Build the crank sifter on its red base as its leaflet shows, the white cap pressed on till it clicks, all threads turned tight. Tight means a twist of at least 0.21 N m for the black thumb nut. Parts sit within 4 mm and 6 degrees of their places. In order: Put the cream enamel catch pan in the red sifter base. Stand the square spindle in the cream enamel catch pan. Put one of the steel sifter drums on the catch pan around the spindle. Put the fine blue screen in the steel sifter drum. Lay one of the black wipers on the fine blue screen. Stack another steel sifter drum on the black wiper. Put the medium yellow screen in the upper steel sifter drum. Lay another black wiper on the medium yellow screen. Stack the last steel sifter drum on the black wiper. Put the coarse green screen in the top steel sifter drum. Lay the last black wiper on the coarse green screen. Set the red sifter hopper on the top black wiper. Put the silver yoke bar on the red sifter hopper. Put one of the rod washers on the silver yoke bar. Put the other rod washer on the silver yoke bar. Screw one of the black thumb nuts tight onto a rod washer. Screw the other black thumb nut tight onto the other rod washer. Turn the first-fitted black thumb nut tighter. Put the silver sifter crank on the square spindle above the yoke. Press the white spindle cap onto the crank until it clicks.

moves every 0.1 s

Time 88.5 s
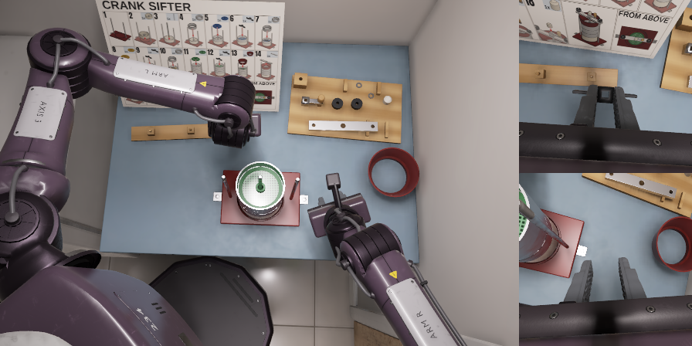C576 R542739293502588547594482529032e568642199 L489744340501592540600499500019e422660335

R534516509497493496500 L514465480500502501500e535450507
R538521511497493496500 L515460475e538445502
R542526513497493495500 L516456469500501500500e541442494
R540528515497495496500 L516455465500502501500e540443487
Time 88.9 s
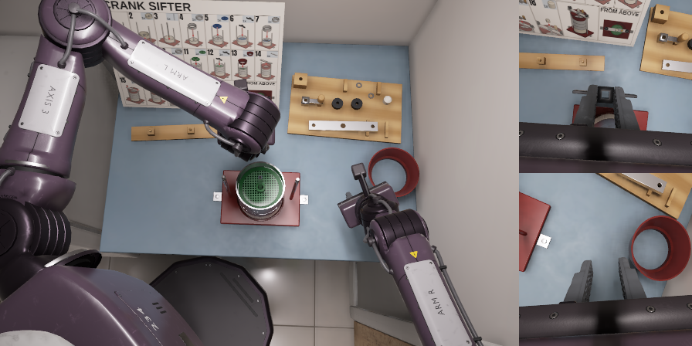C576 R559749299503591542589478541032e566645206 L496727329502591541600499498019e437636336

R534527514498497497500 L514457462500502501500e536444481
R522521510499498498500 L510464459e533449476
R511513506 L505474458e530456473
R504505502501500499500 L502487467e524469477
